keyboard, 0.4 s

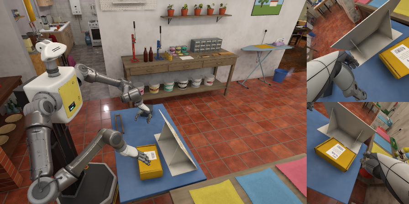R -139 815 627, -21 98 -4, 96 21 18, 39, tips 30 105 101, 29 155 105, 5 165 110, -19 156 105. L -87 827 1023, -30 95 -11, -92 -32 -23, 82, tips 11 -2 134, 25 -100 136, 6 -100 136, -11 -100 131. Base. Camera 1821, 0 54 84, 100 0 0

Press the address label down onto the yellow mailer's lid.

esc
